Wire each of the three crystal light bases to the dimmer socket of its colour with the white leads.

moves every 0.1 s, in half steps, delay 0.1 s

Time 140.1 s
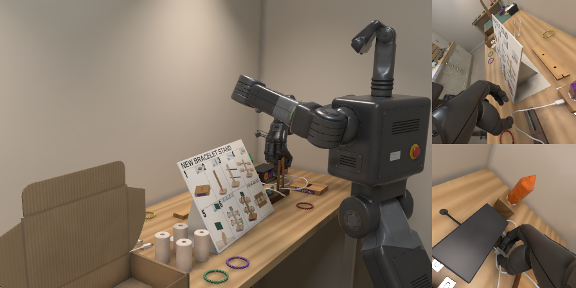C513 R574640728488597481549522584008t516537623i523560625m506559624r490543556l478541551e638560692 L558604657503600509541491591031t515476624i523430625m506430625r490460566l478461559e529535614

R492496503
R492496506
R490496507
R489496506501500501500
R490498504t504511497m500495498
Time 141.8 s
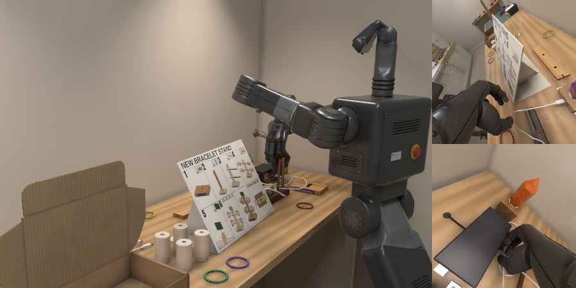C513 R572640729487597482550522584006t514536624i523557624m501556623r490543556l478541551e635561690 L558604657503600509541491591031t515476624i523430625m506430625r490460566l478461559e529535614

R492498503
R489498506
R489498506501498501500
R489498506
hold
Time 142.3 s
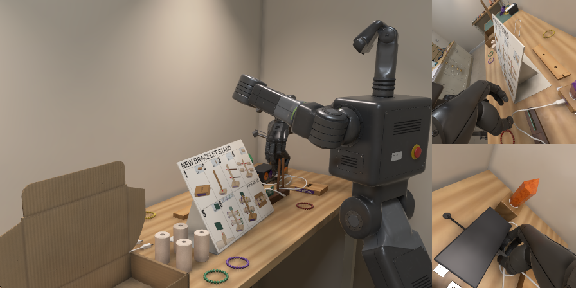C513 R572640729487598482550522584006t514536624i523557624m501556623r490543556l478541551e635562690 L558604657503600509541491591031t515476624i523430625m506430625r490460566l478461559e530535614

Rt506534483i498485494m504487494
hold
R492498503t505527487i499488495m504489495r500501499
R497498500t504519492i499492497m503492496
R499498499499498499500t503514495i499495498m502495497
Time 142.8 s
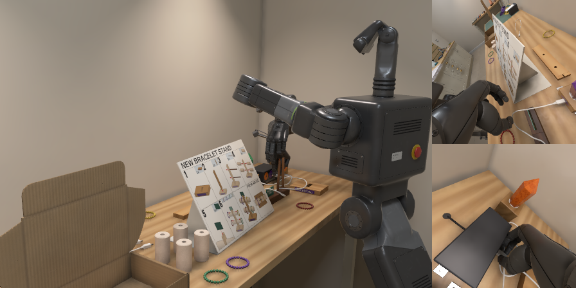C513 R572640729487598482550522584006t514536623i523558625m504557624r490543555l478541551e635561690 L558604657503600509541491591031t515476624i523430625m506430625r490460566l478461559e530535614

Rt502510497i499496499m501496498
Rt501508498i500497499m501497499
Rt502506499i500498500m500498500
Rt502505499i500499500m500499500r500500501l501500501
Rt502504499r500499502
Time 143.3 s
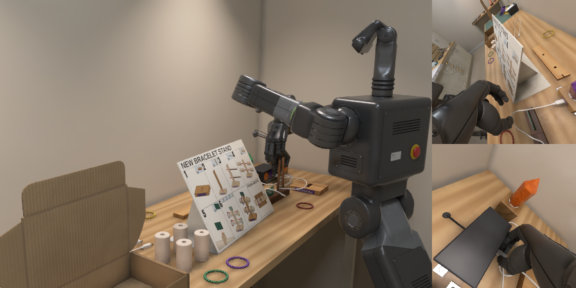C513 R572640729488598482550522584008t514535624i523559625m506558625r490543555l478541551e635561690 L558604657503600509541491591031t515476624i523430625m506430625r490460566l478461559e529535614

Rt502504499i501499499r500499503l501499502
R499498499t502503499m500500499r500499503l501499502
R501496496i501500500l500499503
R504496496r500499502
Rt501502499m500499500r500499502l500500502
